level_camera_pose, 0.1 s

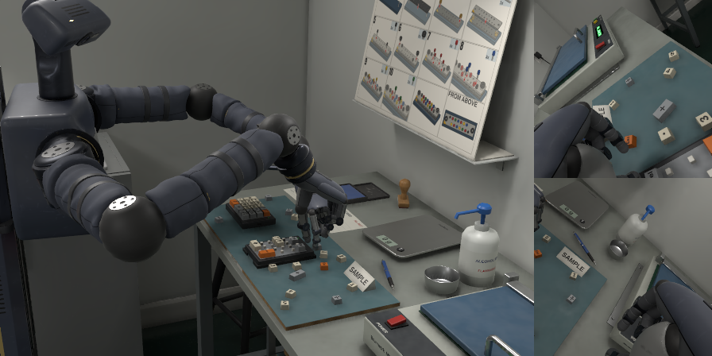R 94 572 1194, -8 100 -3, 90 9 43, 12, tips 15 28 124, 15 66 126, 6 43 74, -10 40 66, -21 39 60. L 107 733 1485, 5 99 -10, -41 11 90, 13, tips 15 -27 125, 15 -66 125, 7 -44 74, -10 -40 66, -22 -39 59. Base. Camera 793, 0 36 93, 100 -1 0
R524643548492600497590509543012t500500500i500500500m500500500r500500500l500500500 L527683621505599490459511590013t500500500i500500500m500500500r500500500l500500500 B500500500

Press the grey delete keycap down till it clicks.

R523643548492600497590509543011 L537685620503600495451506587012t500499500m500500499r500500499
